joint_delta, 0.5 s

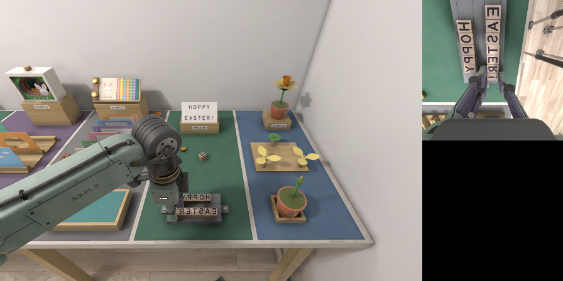R joints -99 96 75 139 -106 -95 40, 493 141 38, 0 0 -100, -99 -13 0, 22. Torso joints 597. Base. Camera 240 11 513, 75 10 -66, 13 -99 0

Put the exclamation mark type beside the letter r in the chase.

R499519471489466494504515 B500500500
